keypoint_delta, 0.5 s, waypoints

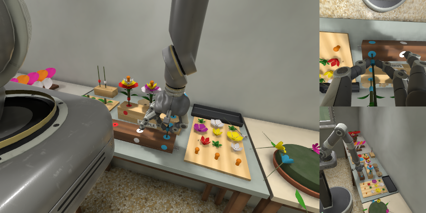R 60 353 475, 0 97 26, -96 -7 27, 10, tips 0 -18 175, 30 94 176, 0 15 177, -30 94 176. Base. Camera 451, 4 49 87, 100 -8 0

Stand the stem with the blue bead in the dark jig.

R500501500507500498494500502t500497500i500501499m500503500r500501500 B500500500
